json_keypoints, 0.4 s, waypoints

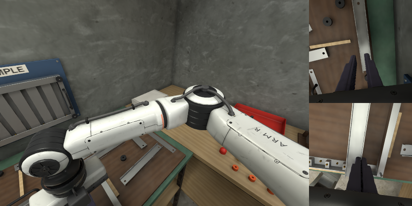R 334 106 78, -1 0 -100, 49 -87 0, 1. L 522 574 106, 1 0 -100, 88 48 1, 20. Base. Camera 156 -25 512, 82 -24 -52, -28 -96 0
{"right": {"points": [334.2, 105.9, 197.5, 328.4, 115.3, 77.6, 338.7, 96.8, 77.5]}, "left": {"points": [521.6, 573.7, 225.7, 539.6, 583.6, 105.8, 505.0, 564.6, 105.6]}, "base": [0.0, 0.0, 0.000]}

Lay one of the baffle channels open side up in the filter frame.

{"right": {"points": [332.7, 105.3, 168.7, 328.5, 115.0, 48.7, 338.3, 97.6, 48.6]}, "left": {"points": [521.9, 573.4, 225.5, 539.9, 583.3, 105.7, 505.3, 564.3, 105.4]}, "base": [-0.1, 0.0, 0.000]}
